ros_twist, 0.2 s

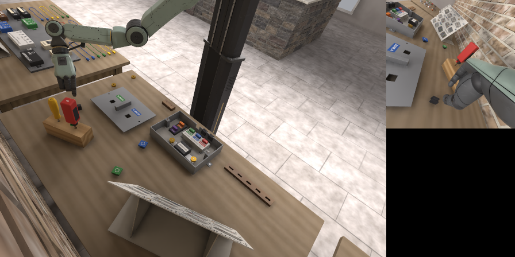R 665 -92 121, 1 8 -100, 16 98 8, 14, tips 20 33 148, 20 79 150, 8 53 89, -13 48 79. Base. Camera 728 876 835, -47 -53 -71, -84 51 17

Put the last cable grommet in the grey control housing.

twist: {linear: {x: -0.004, y: 0.000, z: 0.001}, angular: {x: 0.00, y: 0.00, z: 0.00}}
gripper: {position: 0.013}
thumb: {thumb_x: 0.000, thumb_y: 0.000, thumb_z: 0.000}
index: {index_x: 0.000, index_y: 0.000, index_z: 0.000}
middle: {middle_x: 0.000, middle_y: 0.000, middle_z: 0.000}
ring: {ring_x: 0.000, ring_y: 0.000, ring_z: 0.000}
cmd_vel: {linear: {x: 0.000, y: 0.000}, angular: {z: 0.00}}
